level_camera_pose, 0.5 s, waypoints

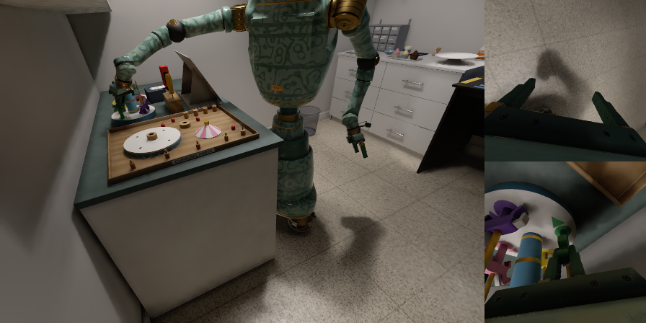R -622 335 1063, -50 85 17, -33 0 -94, 16. L 622 691 1061, 33 89 -32, -10 -31 -95, 110. Base. Camera 1233, -4 55 83, 100 6 0
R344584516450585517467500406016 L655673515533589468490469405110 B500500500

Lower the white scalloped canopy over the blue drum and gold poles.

R346559514450585517467500406032
